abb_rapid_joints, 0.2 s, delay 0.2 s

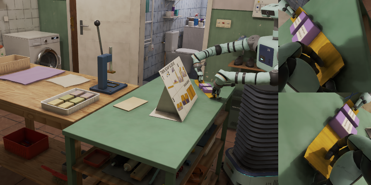R joints 61 51 -57 84 121 -75 -34, 516 -154 862, 0 -4 -100, 1 100 -4, 18, tips 14 17 91, 14 59 91, 5 37 63. L joints 60 55 -56 82 126 -77 -40, 518 192 861, 0 4 -100, 1 100 4, 18, tips 14 -17 90, 14 -59 91, 5 -37 62. Torso joints 244. Base. Camera 1225 1824 1504, -11 -93 -34, -99 11 3
T_ROB_R: MoveAbsJ [61.3,51.4,-56.6,84.3,121.5,-75.1,-34.3], vmax, fine, tool0;
T_ROB_R: g_MoveTo 18.3;
T_ROB_R: Set_thumb [13.6,16.9,91.0];
T_ROB_R: Set_index [14.0,58.7,91.3];
T_ROB_R: Set_middle [5.2,36.7,62.5];
T_ROB_L: MoveAbsJ [60.3,55.2,-56.5,82.4,126.4,-76.7,-40.5], vmax, fine, tool0;
T_ROB_L: g_MoveTo 18.0;
T_ROB_L: Set_thumb [13.6,-17.3,90.4];
T_ROB_L: Set_index [14.0,-59.0,91.3];
T_ROB_L: Set_middle [4.9,-36.8,62.2];
Set_torso [243.6];
Set_base [0.0,0.0,0.0];

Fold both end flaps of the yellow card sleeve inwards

T_ROB_R: MoveAbsJ [68.9,47.7,-63.8,85.0,114.7,-79.4,-21.3], vmax, fine, tool0;
T_ROB_R: g_MoveTo 6.3;
T_ROB_R: Set_thumb [14.4,24.9,88.3];
T_ROB_R: Set_index [15.2,50.3,89.7];
T_ROB_R: Set_middle [5.2,36.7,57.7];
T_ROB_L: MoveAbsJ [67.9,52.0,-64.1,84.7,117.7,-80.1,-26.7], vmax, fine, tool0;
T_ROB_L: g_MoveTo 10.9;
T_ROB_L: Set_thumb [13.6,-21.6,89.1];
T_ROB_L: Set_index [14.4,-52.7,89.6];
T_ROB_L: Set_middle [4.9,-36.8,57.4];
Set_base [0.0,-0.2,0.0];
